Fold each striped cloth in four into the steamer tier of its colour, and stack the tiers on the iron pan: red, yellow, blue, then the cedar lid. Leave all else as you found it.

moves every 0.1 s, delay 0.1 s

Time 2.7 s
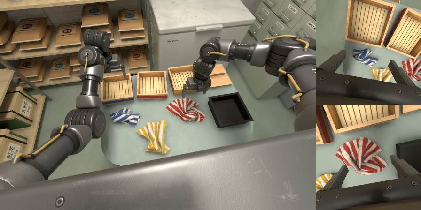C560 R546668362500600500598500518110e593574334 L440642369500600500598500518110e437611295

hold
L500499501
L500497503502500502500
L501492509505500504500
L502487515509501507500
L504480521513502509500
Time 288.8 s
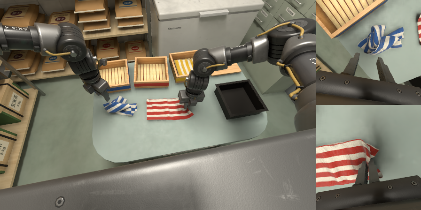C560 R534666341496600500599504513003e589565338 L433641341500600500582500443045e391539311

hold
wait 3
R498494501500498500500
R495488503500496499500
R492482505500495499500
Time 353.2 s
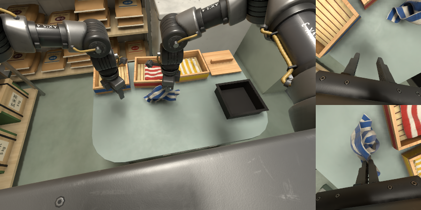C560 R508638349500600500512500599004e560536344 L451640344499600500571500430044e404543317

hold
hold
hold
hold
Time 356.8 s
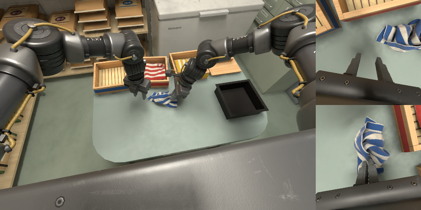C560 R514660351463593493498507600004e587558339 L475652349501600499594499467038e428557320

L507508510501483499500
L506508510500484499500
L506508509500485500497
L506509507500487500500
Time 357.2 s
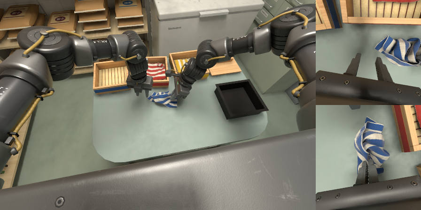C560 R514660351463593493498507600004e588558340 L478655353502600500599498488038e432561319

L505509505500490500500
L504511503500492500500
L502512502500493500500
L501514502500494500500
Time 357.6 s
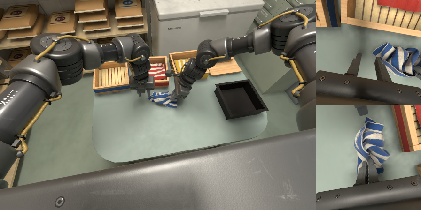C560 R514660351463593493498507600004e587558340 L479659354502600500600498500035e436565319

L502514502500495500500
L503513501500496500500
L503510501
L503508501
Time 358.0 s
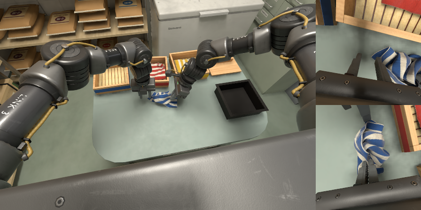C560 R514660351463593493498507600004e587558339 L480664355502600500600498505035e439568318

L505506501
L506503501
L508502500
L507502500
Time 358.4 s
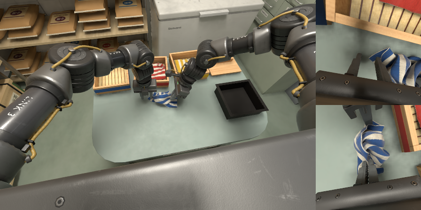C560 R514660351463593493498507600004e587558339 L482666355502600500600498505035e442570317

L506502500
hold
hold
L500500500
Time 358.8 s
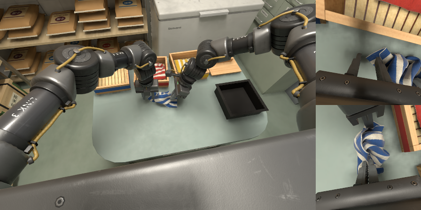C560 R514660351463593493498507600004e587558339 L484666355502600500600498505035e444570317

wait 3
L500501500
L500502500
L500503500
L500503500
L500503500
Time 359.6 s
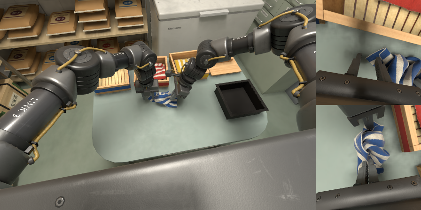C560 R514660351463593493498507600004e587558340 L484667355502600500600498505035e445571316

L500503500
hold
L500503500500499500495
L502502500
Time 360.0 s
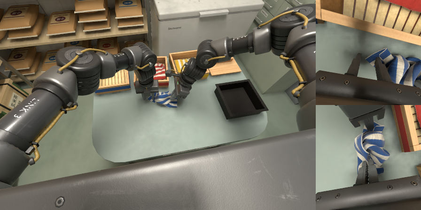C560 R514660351463593493498507600004e587558340 L484668356502600500600498505035e445571316

L503502500500500500489
L503502500
L503502500500500501490
L503502500500500501490
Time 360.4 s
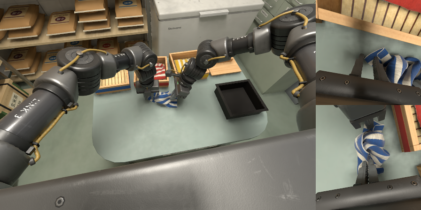C560 R514660351463593493498507600004e587558340 L485668356503600500600497506018e446571316

L503502499500500501496
L503502499500500500500
L503502500500500500496
L504502500
